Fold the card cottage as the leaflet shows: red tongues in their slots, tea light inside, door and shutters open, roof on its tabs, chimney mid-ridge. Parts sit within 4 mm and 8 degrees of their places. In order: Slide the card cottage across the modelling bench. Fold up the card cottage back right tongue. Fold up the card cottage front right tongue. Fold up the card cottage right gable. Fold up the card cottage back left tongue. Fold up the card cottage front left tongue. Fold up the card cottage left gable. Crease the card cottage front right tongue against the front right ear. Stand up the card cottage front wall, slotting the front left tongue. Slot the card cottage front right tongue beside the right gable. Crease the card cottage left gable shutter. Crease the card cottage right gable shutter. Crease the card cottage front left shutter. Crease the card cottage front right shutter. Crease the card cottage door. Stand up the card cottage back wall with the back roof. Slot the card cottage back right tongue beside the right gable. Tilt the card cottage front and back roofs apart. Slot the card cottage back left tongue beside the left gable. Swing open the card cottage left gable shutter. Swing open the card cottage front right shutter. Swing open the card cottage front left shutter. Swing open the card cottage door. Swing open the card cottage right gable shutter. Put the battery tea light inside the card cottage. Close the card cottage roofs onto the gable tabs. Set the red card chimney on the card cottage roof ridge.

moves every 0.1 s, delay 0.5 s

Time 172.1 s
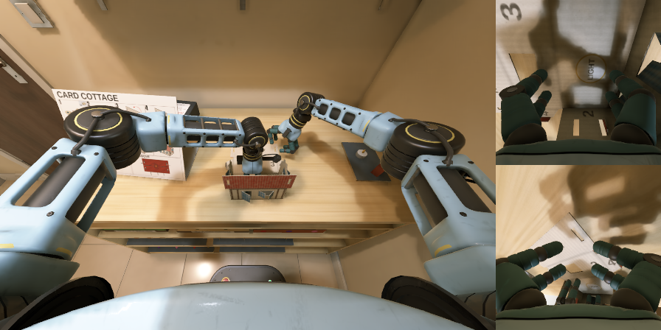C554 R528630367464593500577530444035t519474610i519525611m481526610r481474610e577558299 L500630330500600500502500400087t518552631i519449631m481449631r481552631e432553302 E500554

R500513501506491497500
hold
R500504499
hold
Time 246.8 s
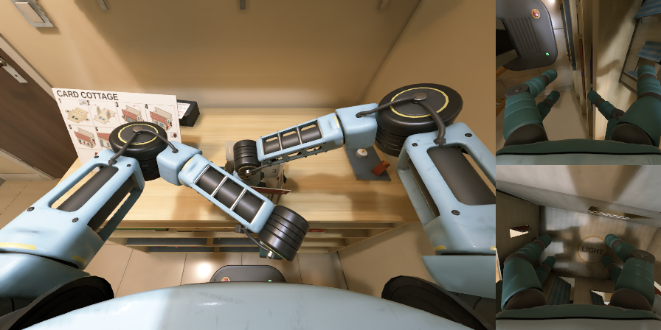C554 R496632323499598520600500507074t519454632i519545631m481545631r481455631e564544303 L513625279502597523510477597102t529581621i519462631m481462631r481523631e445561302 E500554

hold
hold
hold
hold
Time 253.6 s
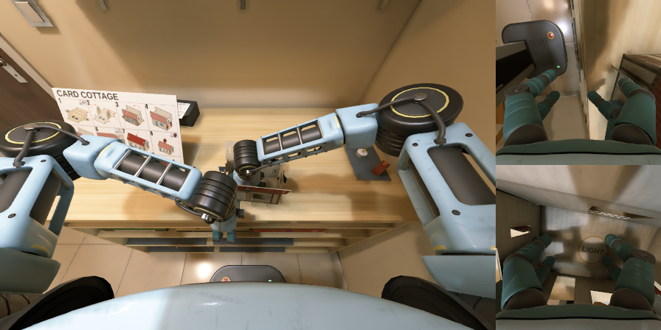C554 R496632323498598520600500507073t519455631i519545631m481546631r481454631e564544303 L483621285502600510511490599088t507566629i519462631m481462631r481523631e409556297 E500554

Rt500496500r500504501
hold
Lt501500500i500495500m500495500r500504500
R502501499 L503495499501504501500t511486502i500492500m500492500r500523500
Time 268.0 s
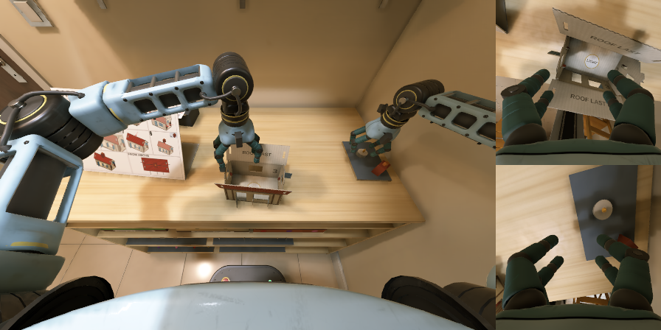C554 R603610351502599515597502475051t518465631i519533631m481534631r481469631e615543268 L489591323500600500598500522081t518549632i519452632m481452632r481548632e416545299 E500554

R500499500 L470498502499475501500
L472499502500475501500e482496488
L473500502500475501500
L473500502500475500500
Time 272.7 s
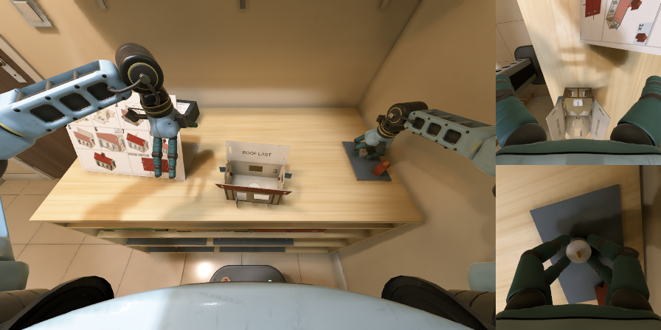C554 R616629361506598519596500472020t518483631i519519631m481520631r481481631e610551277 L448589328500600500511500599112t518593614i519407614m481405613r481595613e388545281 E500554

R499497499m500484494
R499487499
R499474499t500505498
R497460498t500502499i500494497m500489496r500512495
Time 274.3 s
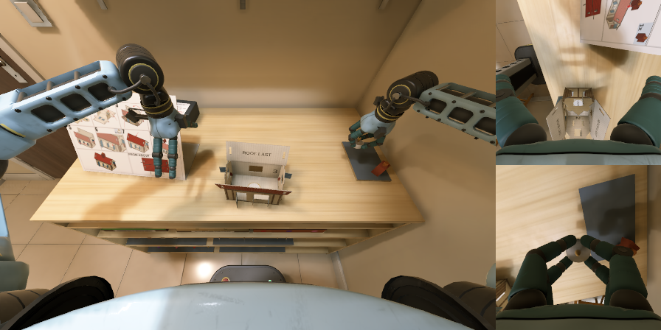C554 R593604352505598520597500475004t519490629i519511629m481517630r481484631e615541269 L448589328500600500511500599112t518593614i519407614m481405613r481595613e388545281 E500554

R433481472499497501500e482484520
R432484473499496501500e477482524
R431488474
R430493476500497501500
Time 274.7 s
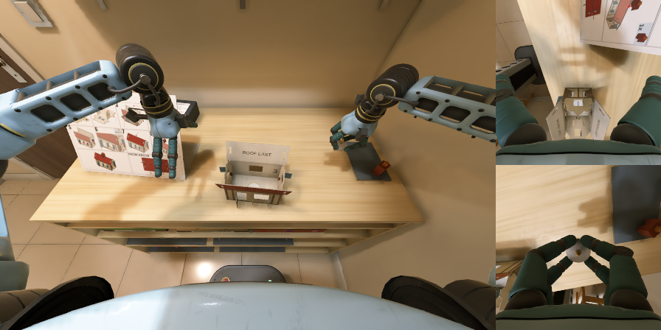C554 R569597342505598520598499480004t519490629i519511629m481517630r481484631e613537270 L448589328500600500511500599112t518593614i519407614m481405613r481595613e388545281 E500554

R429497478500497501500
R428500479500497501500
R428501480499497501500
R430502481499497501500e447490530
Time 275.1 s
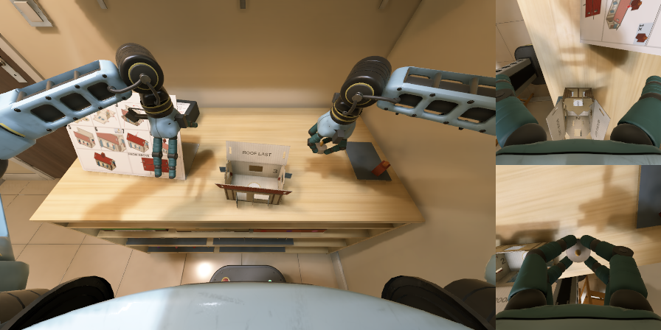C554 R548591333504598520599500483004t519490629i519511629m481517630r481484631e607531277 L448589328500600500511500599112t518593614i519407614m481405613r481595613e388545281 E500554

R434502482
R444502484500498501500
R456501487
R473501491
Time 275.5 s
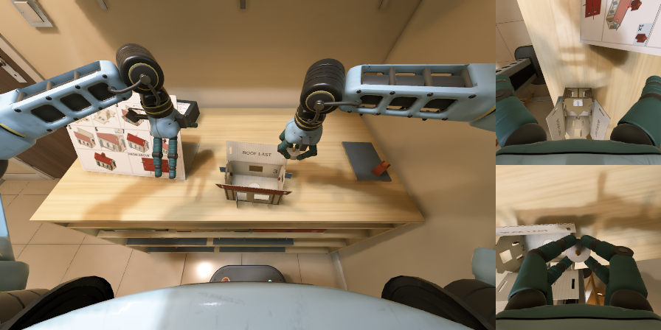C554 R525591327503598520599500486004t519490629i519511629m481517630r481484631e594527288 L448589328500600500511500599112t518593614i519407614m481405613r481595613e388545281 E500554

R487501495500499501500
R496500497t500501499i500497499m500492497r500510496
hold
hold
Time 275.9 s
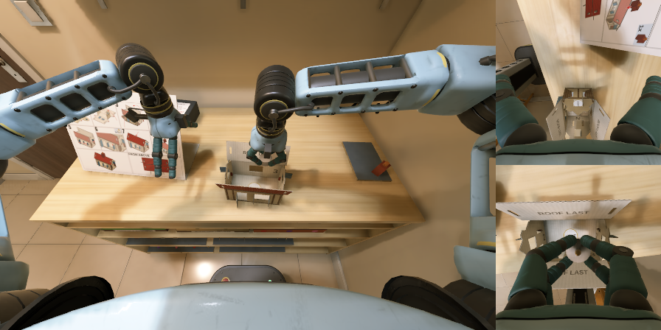C554 R506591322503598520599499488004t519490629i519511629m481517630r481484631e579525295 L448589328500600500511500599112t518593614i519407614m481405613r481595613e388545281 E500554

hold
hold
hold
R502500499
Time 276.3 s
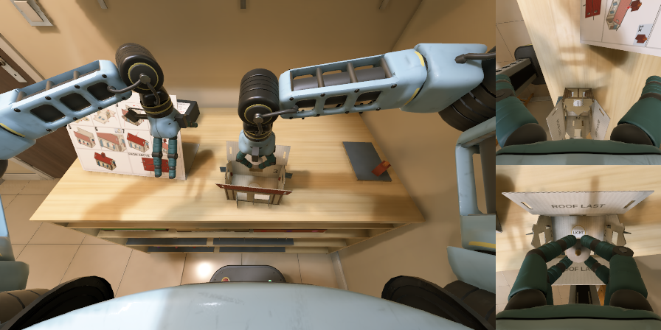C554 R503592321502598520599500489004t519490629i519511629m481517630r481483631e576525296 L448589328500600500511500599112t518593614i519407614m481405613r481595613e388545281 E500554

hold
hold
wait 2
R501510500
R501522501
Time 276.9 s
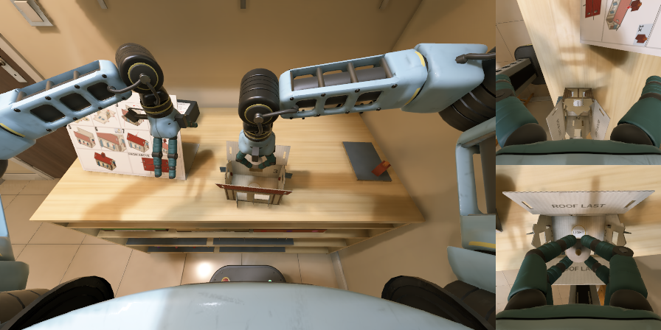C554 R503592321502598520599500489005t519490628i519511629m481517630r481484630e576525296 L448589328500600500511500599112t518593614i519407614m481405613r481595613e388545281 E500554

R501535501
R501543501t499501500
R501547500t499502499i500495498m500491497r500511496
R501548499t499503499i500494497m500489496r500512495
R501548499t500504498i500492497m500488496r500514495e492519507
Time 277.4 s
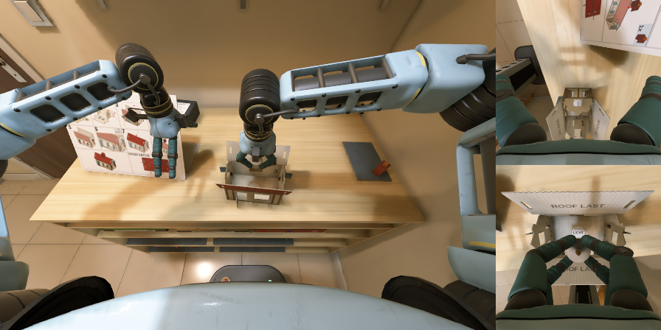C554 R503593321502598520599500489005t519490628i519511629m481517630r481484630e576526296 L448589328500600500511500599112t518593614i519407614m481405613r481595613e388545281 E500554

R501547499t500505498i500492496m500487495
R501542499
R500535498
R500522498
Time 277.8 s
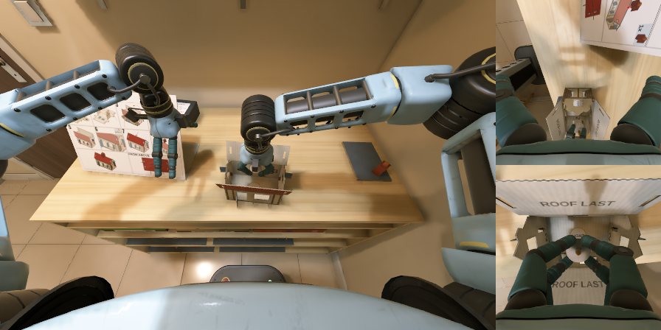C554 R503605322502598519599500489005t519490629i519511629m481517630r481484630e575531298 L448589328500600500511500599112t518593614i519407614m481405613r481595613e388545281 E500554

hold
R501504499t499502499i500494498m500490497r500512496
Rt499501500i500496499m500492498r500510497
hold
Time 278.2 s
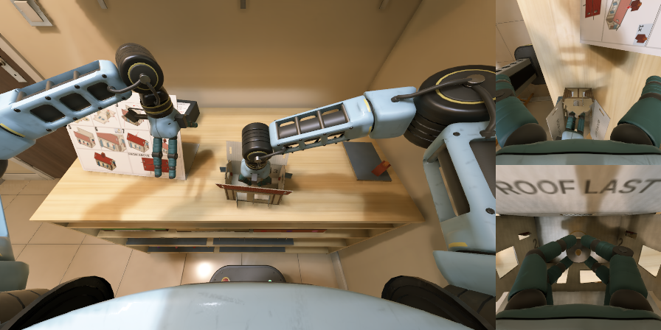C554 R503622322502598519599500489004t519490628i519511629m481517630r481484630e571539301 L448589328500600500511500599112t518593614i519407614m481405613r481595613e388545281 E500554

hold
R501502499
R500505499
R500506499
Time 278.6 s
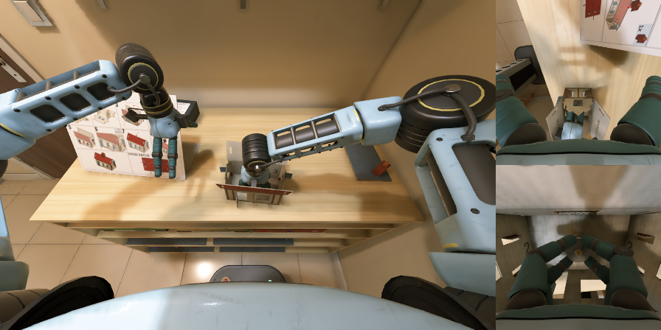C554 R503626322502598520599500489004t519490628i519511629m481517630r481484630e571540301 L448589328500600500511500599112t518593614i519407614m481405613r481595613e388545281 E500554

R500506500
R501505499
R501504499
hold
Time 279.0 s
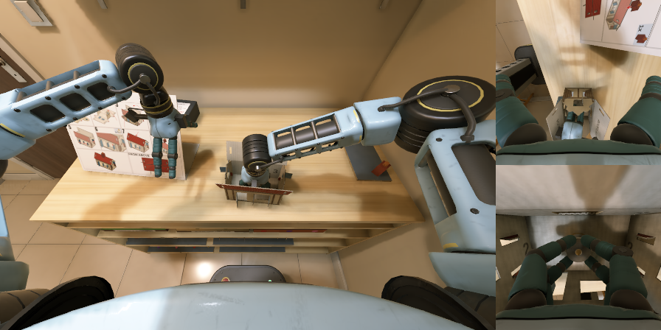C554 R503627322502598520599500489005t519490629i519511629m481517630r481484631e571541301 L448589328500600500511500599112t518593614i519407614m481405613r481595613e388545281 E500554

hold
hold
hold
R501501499
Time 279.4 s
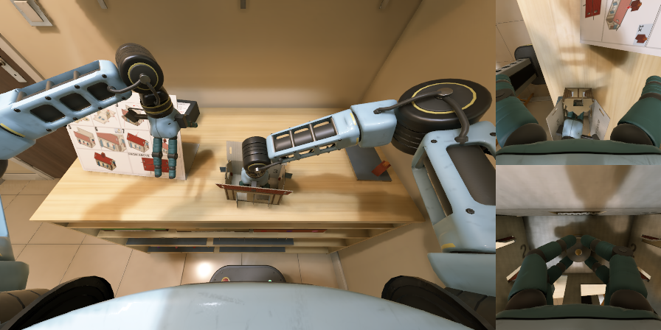C554 R503629322502598520599500489005t519490629i519511629m481517630r481484631e570542301 L448589328500600500511500599112t518593614i519407614m481405613r481595613e388545281 E500554

R501502499
hold
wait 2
Rt500501500i500498499m500495499r500505499
Rt499500500i500499500m500499500r500499500
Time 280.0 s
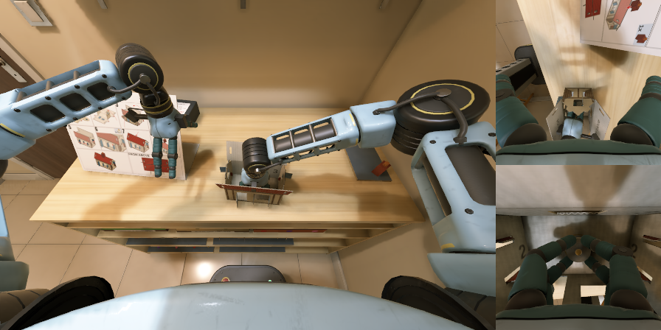C554 R503630322502598520599500489005t519490629i519511629m481517630r481484631e570542301 L448589328500600500511500599112t518593614i519407614m481405613r481595613e388545281 E500554

Rt500498500i500502500m500502500r500498500
Rt500495500i500505500m500504500r500496500
Rt500487501i500514501m500511500r500490500
Rt500477501i500524501m500518500r500482499
Rt500481501i500518501m500512500r500485499
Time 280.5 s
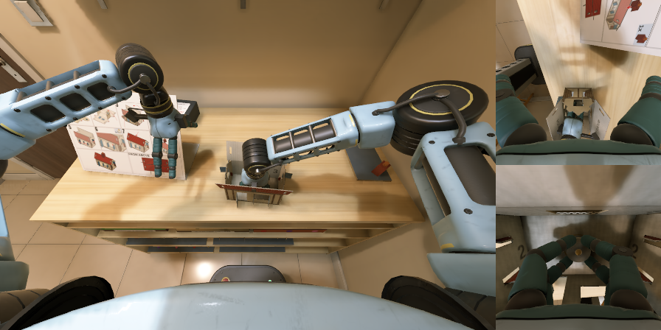C554 R503630322502598520599500489005t519490629i519511629m481518631r481483631e570542302 L448589328500600500511500599112t518593614i519407614m481405613r481595613e388545281 E500554

Rt500490501i500511501m500506500r500492500
Rr500499501
hold
Rr500501500
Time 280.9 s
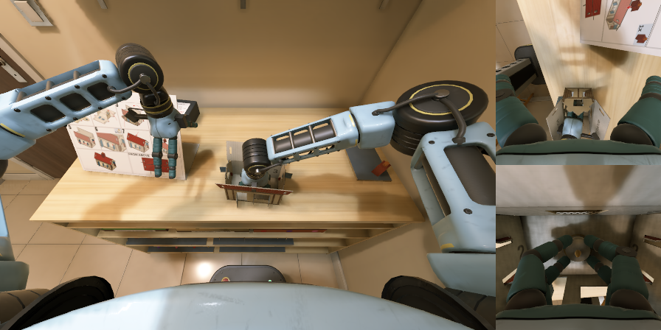C554 R503630322502598520599500489020t519481630i519518630m481524631r481477631e570542301 L448589328500600500511500599112t518593614i519407614m481405613r481595613e388545281 E500554

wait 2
R501502498t500505500i500495500m500495500r500505500
R501503496500499500500
Rt500505500i500495500m500495500r500505500
Rt500505500i500495500m500495500r500505500
Rt500505500i500495500m500495500r500505500
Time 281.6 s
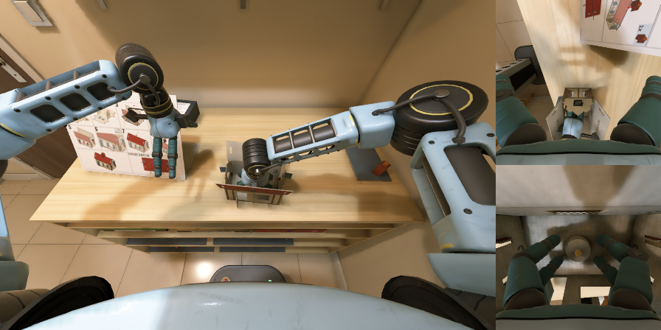C554 R503630322502598520599500489049t519467631i519533631m481533631r481467631e570542301 L448589328500600500511500599112t518593614i519407614m481405613r481595613e388545281 E500554

R500500499t500505500i500495500m500495500r500505500
Rt500505500i500495500m500495500r500505500
Rt500505500i500495500m500495500r500505500
Rt500505500i500495500m500495500r500505500
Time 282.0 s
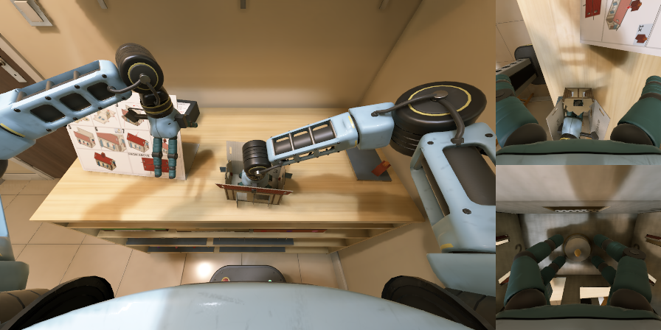C554 R503631321502598520599500490039t519473631i519528631m481528631r481472631e570542301 L448589328500600500511500599112t518593614i519407614m481405613r481595613e388545281 E500554

Rt500505500i500495500m500495500r500505500
Rt500505500i500495500m500495500r500505500
Rt499500500i500495500m500495500r500505500
Ri500499500m500501500r500505500
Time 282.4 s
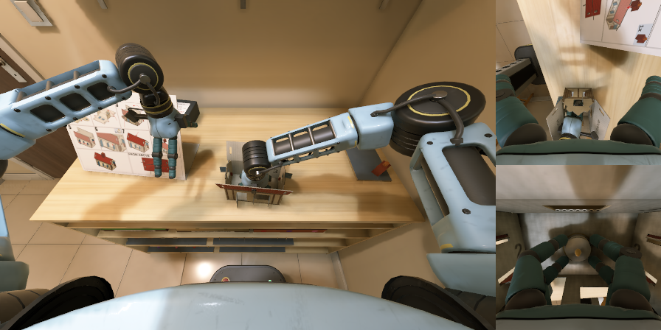C554 R503631321502598520599500490027t519479631i519522631m481522631r481478631e570543302 L448589328500600500511500599112t518593614i519407614m481405613r481595613e388545281 E500554

Rt500504499i500495499m500496499r500504499
Rt500509497i500490496m500490496r500509496
Rt500510496i500487495m500487495r500511495
Rt500504499i500494498m500494498r500505498
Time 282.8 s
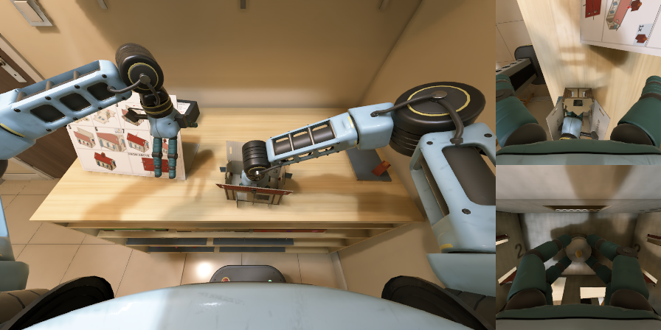C554 R503631321502598520599500490019t519483631i519519632m481518631r481482631e570543302 L448589328500600500511500599112t518593614i519407614m481405613r481595613e388545281 E500554

Rt500498501i500501501m500501501r500499501
Rt500495501i500503501m500504501r500497501
Rt500494500i500505500m500506500r500495500
Rt500488500i500511500m500512500r500487500
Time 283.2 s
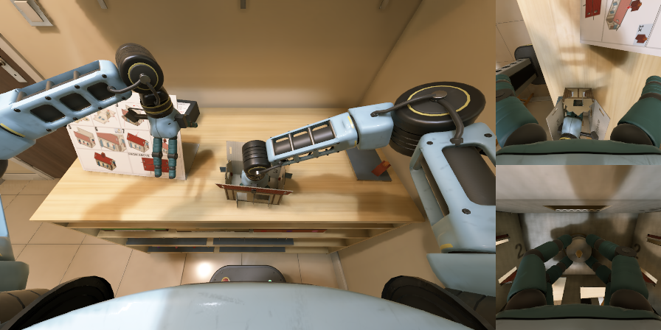C554 R503631321502598520599500490017t519485631i519518631m481517631r481484631e570543302 L448589328500600500511500599112t518593614i519407614m481405613r481595613e388545281 E500554

Rt500486500i500515499m500514500r500483500
Rt500490500i500511500m500510500r500488500
Ri500506499
hold
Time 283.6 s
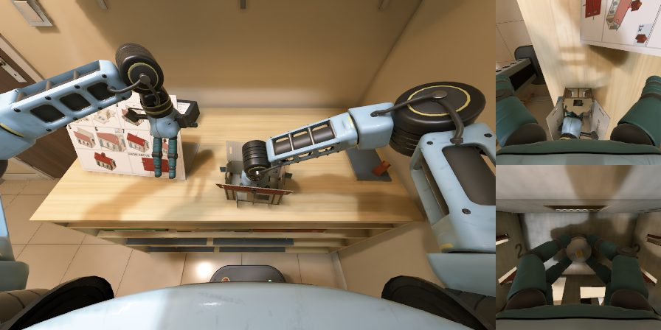C554 R503631321502598520599500490022t519481631i519519632m481519632r481482631e570543302 L448589328500600500511500599112t518593614i519407614m481405613r481595613e388545281 E500554

hold
hold
hold
R501487499t500497500i500502500m500503500r500498500
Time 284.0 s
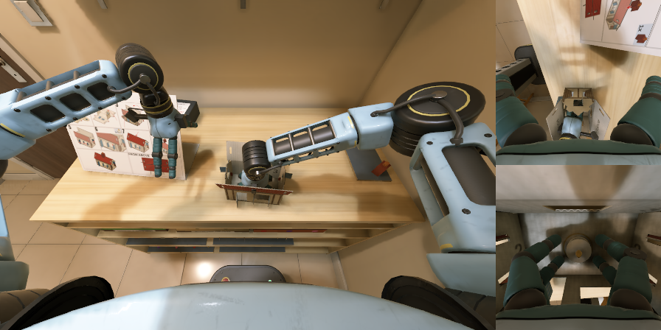C554 R503631321502598520599500490049t519468631i519533631m481533632r481467631e570543302 L448589328500600500511500599112t518593614i519407614m481405613r481595613e388545281 E500554

R501474499
R501456499
R501444499
R500434499
R502430499
R508430499499499500500e515468486
R519435499499497499500
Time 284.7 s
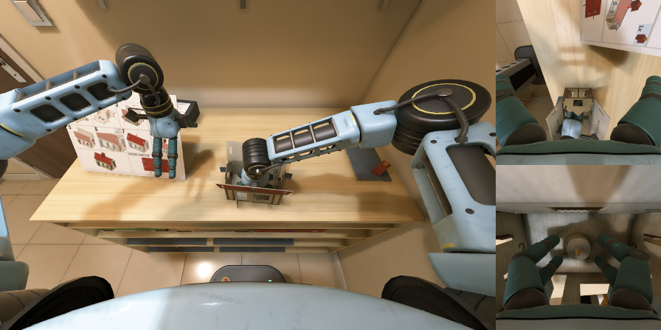C554 R503626321502598520599500490053t519465631i519534631m481535632r481466631e572539301 L448589328500600500511500599112t518593614i519407614m481405613r481595613e388545281 E500554

R537452499498494499500
R555471499498492499500
R568486500497490499500
R574494501497489499500
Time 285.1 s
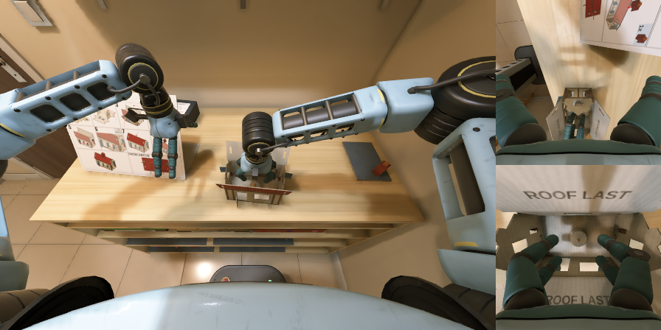C554 R503608321502598520599500490054t519465631i519535631m481535632r481465631e575532298 L448589328500600500511500599112t518593614i519407614m481405613r481595613e388545281 E500554

R575498501496489499500
R574500501496488498500 L502500498
R574505503496488498500e544519457 L511500497
R573510505496488498500e538521458 L524501496
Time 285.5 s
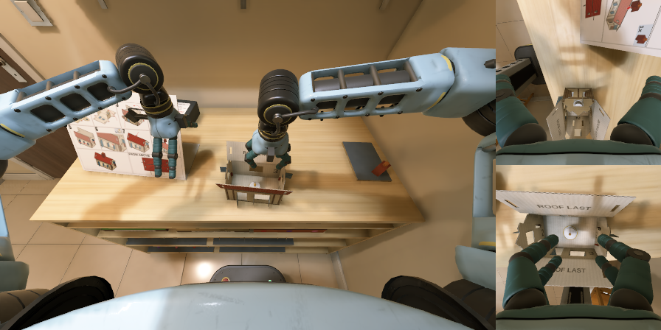C554 R515591321501598519600500496054t519465631i519535631m481535632r481465631e591526289 L448589328500600500511500599112t518593614i519407614m481405613r481595613e388545281 E500554

R573515508496488498500e531521461 L541501495
R573518509497488498500e525521464 L554501494
R573519510497488498500 L563502493
R572520510497488498500 L567502491
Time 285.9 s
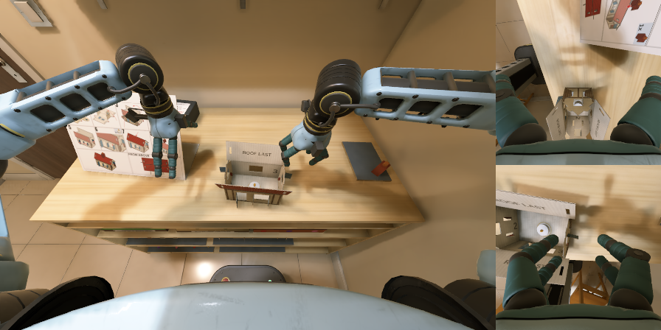C554 R539590322499599515600499509054t519465631i519535631m481535632r481465631e608532276 L448589328500600500511500599112t518593614i519407614m481405613r481595613e388545282 E500554

R572520510497488498500 L569502491
R572519510497488498500 L569502491
R571519509497488498500 L567502491
R571519510497488498500 L563502491
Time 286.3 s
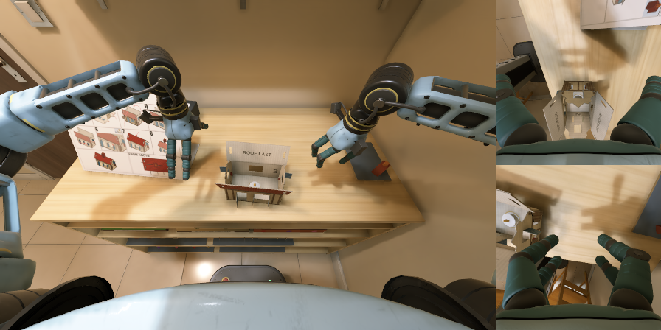C554 R562594325499599511597499523054t519465631i519535631m481535632r481465631e618539263 L462590326500600500511500599112t518593614i519407614m481405613r481595613e398544290 E500554

R571519510497487498500 L553502492
R571519510497488498500 L541501494
R568518509497488498500e497500508 L524500496
R564517509497489498500 L511500498
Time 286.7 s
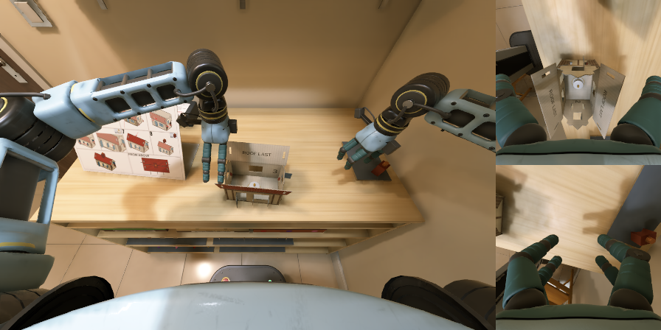C554 R585600329498600507593499536054t519465631i519535631m481535632r481465631e621544256 L484590324499600500511500599112t518593614i519407614m481405613r481595613e415544299 E500554

R554514507498490498500
R543511505498492498500
R527507503
R514503501500498498500
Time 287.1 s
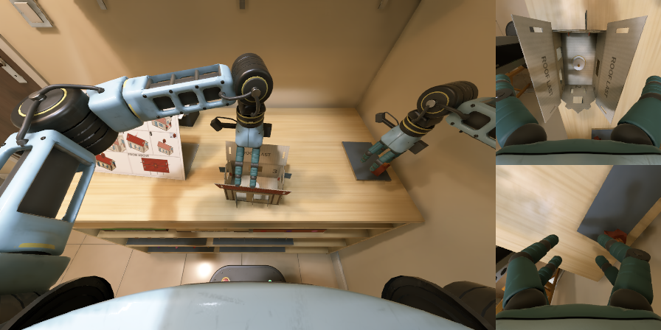C554 R607607332498600503587500549054t519465631i519535631m481535632r481465631e621546255 L501591322499600500511501599112t518593614i519407614m481405613r481595613e428543302 E500554

hold
L499499498
hold
hold
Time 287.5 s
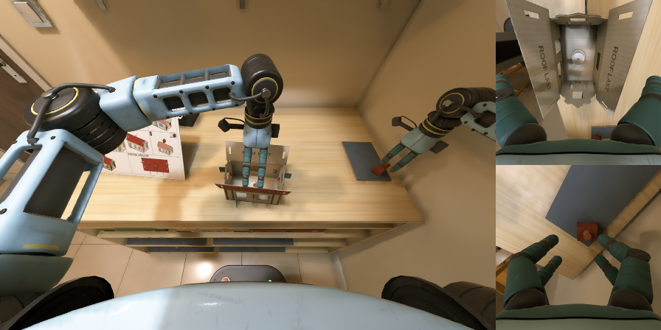C554 R624611335499600500582501558054t519465631i519535631m481535632r481465631e620545259 L503591322500600500511500599112t518593614i519407614m481405613r481595613e429543302 E500554

hold
hold
R497499499
hold
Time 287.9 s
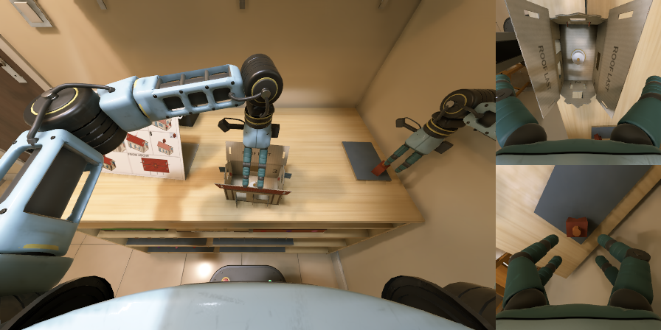C554 R627612335500600500581500558054t519465631i519535631m481535632r481465631e619545259 L503591322500600500511500599112t518593614i519407614m481405613r481595613e429543302 E500554

hold
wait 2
L498508499
L498517499
L498524500
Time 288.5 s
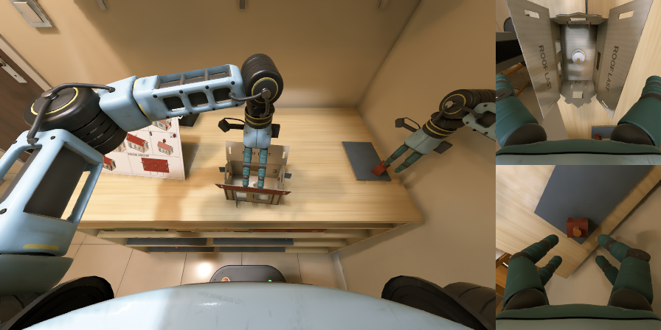C554 R626612335500600500581500558054t519465631i519535631m481535632r481465631e619545259 L503591322500600500511500599112t518593614i519407614m481405613r481595613e429543302 E500554

L498524500
L498517499
L498509499
hold
hold
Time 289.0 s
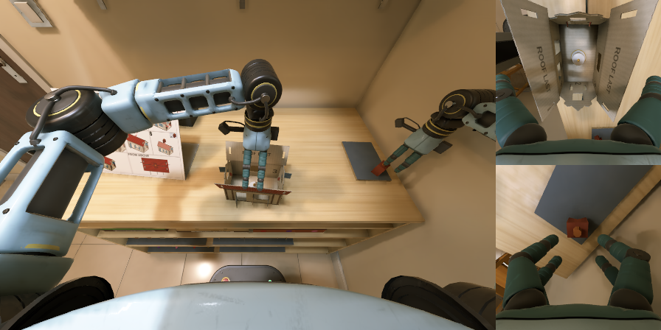C554 R626612335500600500581500558054t519465631i519535631m481535632r481465631e619545259 L502595322500600500511500599112t518593614i519407614m481405613r481595613e428545302 E500554

hold
L499501499t500493505i500507505m500507505r500493505
L499503499t500487509i500513509m500514509r500486509
L499503499t500487509i500513509
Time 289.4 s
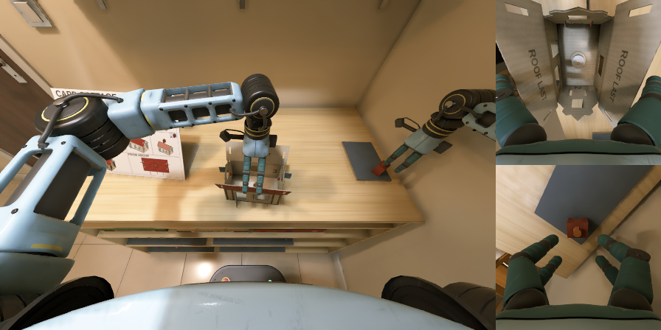C554 R626612335500600500581500558054t519465631i519535631m481535632r481465631e619545259 L502600322500600500511500599112t518593614i519407614m481405613r481595613e428547302 E500554

L499504499t500502498i500498498m500497497r500489506
Lt500503498i500499499m500497498r500501499
L499504499500501500500t500498501i500504502m500504503r500499501
L499503499i500508506m500508506r500496503
L499503499i500507505
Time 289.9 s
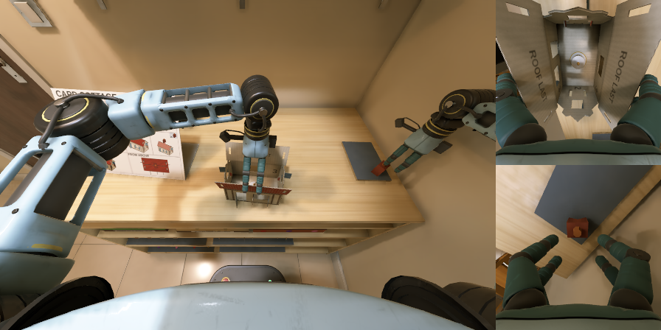C554 R626612335500600500581500558054t519465631i519535631m481535632r481465631e619545259 L502600322500600500511500599112t518586619i519413618m481413618r481587619e428547302 E500554

Li500506504
L499503499t500497502i500505503m500505503r500495503
Li500505502m500505502
L499502499t500495503i500506503m500507503r500493503
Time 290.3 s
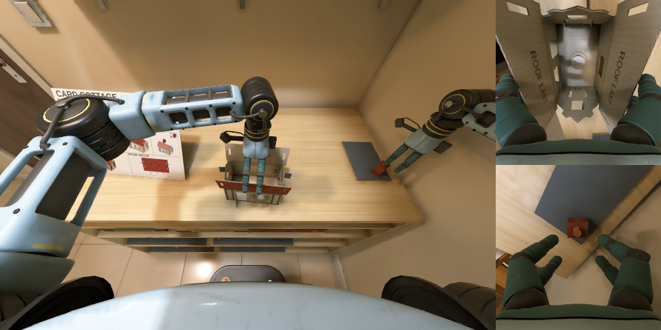C554 R626612335500600500581500558054t519465631i519535631m481535632r481465631e619545259 L502601322500600500512500599112t518583621i519415620m481415620r481583621e428548303 E500554

L499502499t500491505i500510505m500510505r500490505
L499502499
Lt500493503i500509504m500508504r500491504
L499501499t500494503i500509504m500509504r500491504
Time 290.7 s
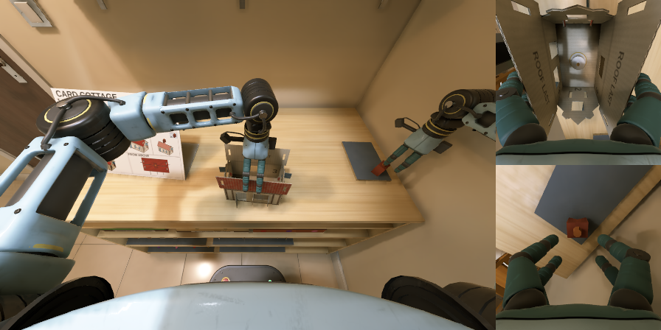C554 R626612335500600500581500558054t519465631i519535631m481535632r481465631e619545259 L502602322500600500512500599112t518580623i519421623m481420624r481580623e428548302 E500554

Lt500494503i500509504m500509504r500490505
Lt500489505i500514505m500514505r500486506
Lt500482505i500521505m500521505r500478506
L499501499t500484504i500520504m500520504r500480504
